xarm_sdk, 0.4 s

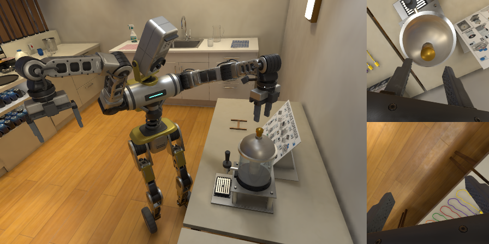R 345 -429 562, 0 0 -100, -10 100 0, 110. L 576 248 472, 0 0 -100, -5 100 0, 48. Base. Camera 1056 -349 941, -74 39 -55, 51 86 -8
right.set_servo_cartesian([345.1, -429.4, 561.8, -179.9, 0.0, -174.5])
right.set_gripper_position(850)
left.set_servo_cartesian([575.8, 248.1, 471.6, -180.0, 0.1, -177.1])
left.set_gripper_position(374)
base.move(0.0, 0.0, 0.0)

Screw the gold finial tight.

finish()
